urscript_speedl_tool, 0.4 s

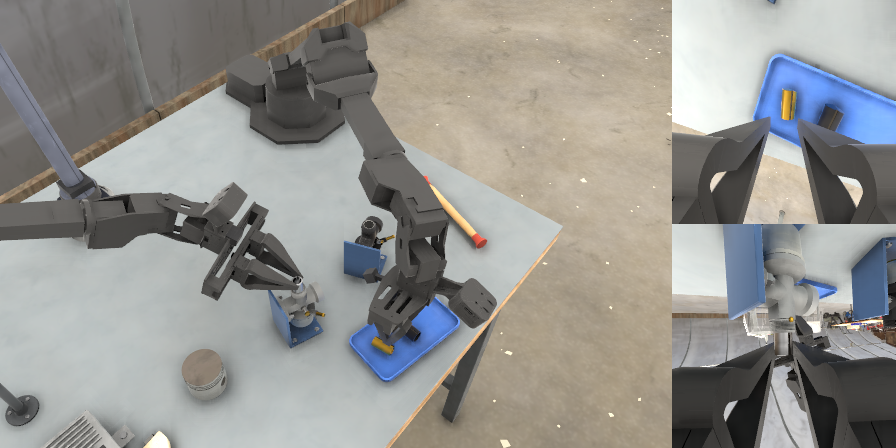R -67 631 449, 89 32 -33, 35 0 94, 15. L 76 697 397, -12 97 -20, 53 24 81, 25. Camera 748, -1 75 66, 100 1 0

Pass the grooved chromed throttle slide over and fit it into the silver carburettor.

speedl(in_tool([0.009, -0.001, 0.002, 0.00, 0.01, 0.01]), a=5) # right
rq_move(140) # right
speedl(in_tool([0.000, 0.000, 0.000, 0.00, 0.00, 0.00]), a=5) # left
rq_move(159) # left
